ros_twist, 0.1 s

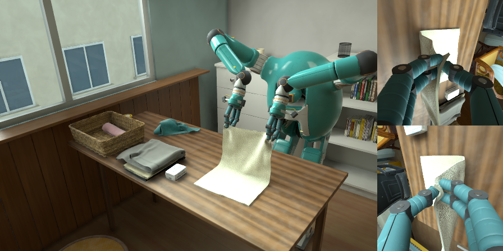R 534 -113 973, 53 0 -85, -85 -1 -53, 0, tips 0 -9 147, 12 6 148, -12 5 147. L 533 101 971, 50 0 -86, 86 1 50, 0, tips 0 10 145, 12 -4 146, -12 -3 146. Base. Camera 1610 655 1557, -66 -63 -40, -67 74 -6

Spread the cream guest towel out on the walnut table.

right_twist: {linear: {x: -0.117, y: 0.001, z: -0.110}, angular: {x: 0.03, y: 0.33, z: 0.00}}
right_gripper: {position: 0.000}
right_thumb: {thumb_x: 0.000, thumb_y: 0.000, thumb_z: 0.000}
right_index: {index_x: 0.000, index_y: 0.000, index_z: 0.000}
right_middle: {middle_x: 0.000, middle_y: 0.000, middle_z: 0.000}
left_twist: {linear: {x: -0.116, y: -0.003, z: -0.107}, angular: {x: -0.02, y: 0.32, z: 0.00}}
left_gripper: {position: 0.000}
left_thumb: {thumb_x: 0.000, thumb_y: 0.000, thumb_z: 0.000}
left_index: {index_x: 0.000, index_y: 0.000, index_z: 0.000}
left_middle: {middle_x: 0.000, middle_y: 0.000, middle_z: 0.000}
cmd_vel: {linear: {x: 0.000, y: 0.000}, angular: {z: 0.00}}
